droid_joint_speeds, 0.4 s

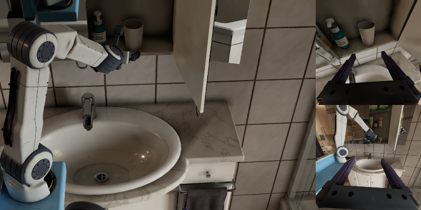R joints 18 29 104 63 111 49, 621 -81 443, -27 96 -7, 96 26 -14, 80. L joints 47 8 125 68 -25 128, 552 621 389, 23 83 -50, 96 -27 0, 80. Torso joints 814. Camera 527 -708 1323, 8 75 -66, 100 -9 2

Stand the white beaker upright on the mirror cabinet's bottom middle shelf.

done
